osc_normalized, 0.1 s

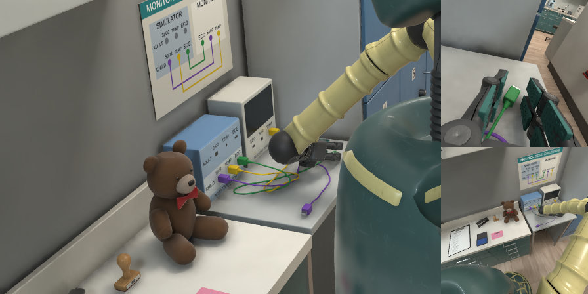R 880 -416 35, 33 -85 -41, -93 -36 0, 32. Base. Camera -629 703 905, 81 -42 -41, -50 -86 -10

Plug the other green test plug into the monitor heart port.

[0.007, -0.012, -0.009, 0.000, 0.000, 0.000, 0.43, 0.000, 0.000, 0.000]
